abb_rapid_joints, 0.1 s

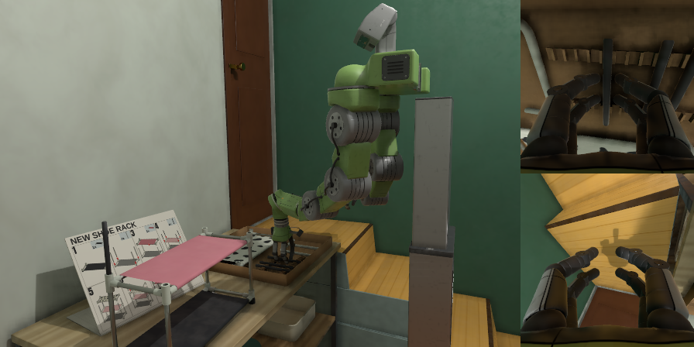R joints 62 -21 55 78 150 99 15, 313 -629 944, 24 -44 -86, 33 87 -36, 24, tips 18 -20 146, 18 20 146, -18 20 146, -18 -21 147. L joints -39 9 38 42 38 -101 -22, 448 -139 805, -1 -14 -99, 3 99 -14, 20, tips 19 18 146, 18 -18 147, -18 -18 147, -18 18 147. Torso joints 769. Base. Camera -182 1253 1373, 46 -88 -14, -89 -46 -3
T_ROB_R: MoveAbsJ [61.6,-20.7,55.2,77.9,149.5,98.7,14.9], vmax, fine, tool0;
T_ROB_R: g_MoveTo 23.6;
T_ROB_R: Set_thumb [18.5,-19.7,146.5];
T_ROB_R: Set_index [18.4,19.9,146.4];
T_ROB_R: Set_middle [-18.4,20.1,146.2];
T_ROB_R: Set_ring [-18.4,-20.6,146.9];
T_ROB_L: MoveAbsJ [-39.2,8.7,37.5,42.3,37.7,-101.2,-21.8], vmax, fine, tool0;
T_ROB_L: g_MoveTo 19.8;
T_ROB_L: Set_thumb [18.6,17.9,146.4];
T_ROB_L: Set_index [18.4,-17.9,146.7];
T_ROB_L: Set_middle [-18.4,-17.9,146.9];
T_ROB_L: Set_ring [-18.4,17.9,146.8];
Set_torso [768.9];
Set_base [0.0,0.0,0.0];

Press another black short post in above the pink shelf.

T_ROB_R: g_MoveTo 23.7;
T_ROB_R: Set_thumb [18.5,-20.0,146.2];
T_ROB_R: Set_index [18.4,19.8,146.4];
T_ROB_R: Set_middle [-18.4,20.3,146.3];
T_ROB_R: Set_ring [-18.4,-20.5,146.9];
T_ROB_L: MoveAbsJ [-39.3,8.9,37.1,42.2,37.4,-100.5,-22.1], vmax, fine, tool0;
T_ROB_L: g_MoveTo 20.2;
T_ROB_L: Set_index [18.4,-17.8,146.8];
T_ROB_L: Set_middle [-18.4,-17.8,146.9];
T_ROB_L: Set_ring [-18.4,17.9,146.9];
